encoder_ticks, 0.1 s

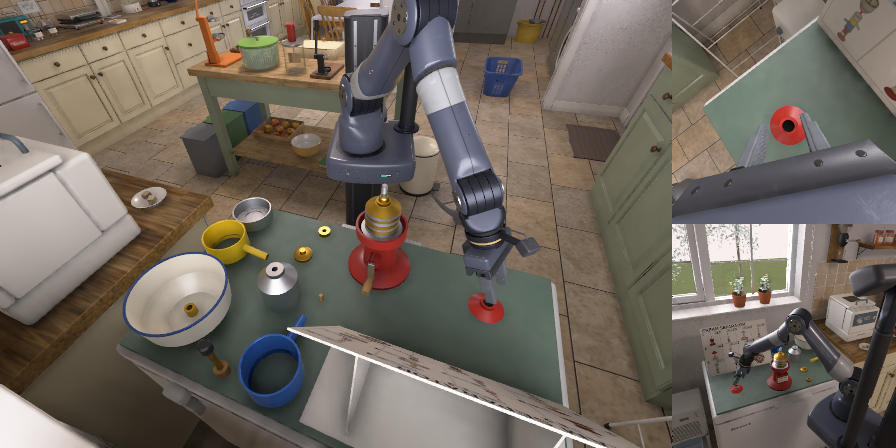R joints -27 54 74 23 31 134, 585 315 89, 25 35 -90, 82 -57 0, 47. Torso joints 580. Base. Camera 991 58 645, -71 -12 -69, -12 99 -5
1744,2666,2885,2310,2405,3572,47,580,0,0,2048

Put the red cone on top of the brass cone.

1745,2683,2883,2319,2392,3562,47,580,0,0,2048
